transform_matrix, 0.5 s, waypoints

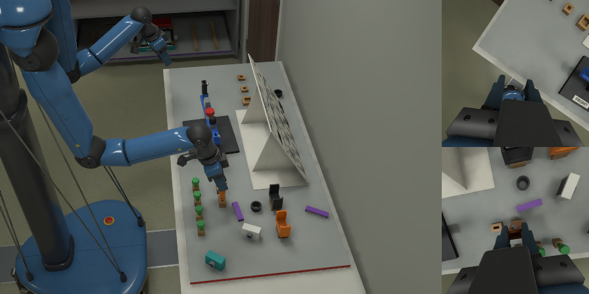R 534 -249 115, 30 1 -95, 1 -100 0, 25. L 388 362 179, 31 15 -94, 44 -90 0, 41. Base. Camera 387 -1350 1348, 9 71 -70, 99 -12 0
right matrix: 0.954 0.008 0.300 0.534 0.007 -1.000 0.006 -0.249 0.300 -0.003 -0.954 0.115; gripper: 0.025
left matrix: 0.844 0.435 0.314 0.388 0.407 -0.900 0.154 0.362 0.350 -0.003 -0.937 0.179; gripper: 0.041
base: 0.000 0.000 0.000

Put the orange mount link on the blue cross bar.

right matrix: 0.955 0.028 0.296 0.537 0.028 -1.000 0.004 -0.152 0.296 0.004 -0.955 0.209; gripper: 0.014
left matrix: 0.844 0.435 0.314 0.388 0.407 -0.900 0.154 0.362 0.350 -0.002 -0.937 0.180
